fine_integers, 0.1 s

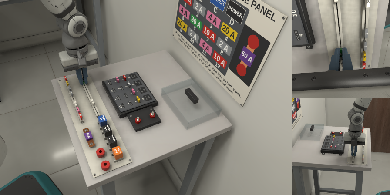R 473 -14 25, 0 0 -100, -95 33 0, 4. Camera 153 -598 626, 51 46 -73, 70 -71 5
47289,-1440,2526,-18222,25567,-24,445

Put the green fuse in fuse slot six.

47304,-1439,3402,-18223,25564,-23,43
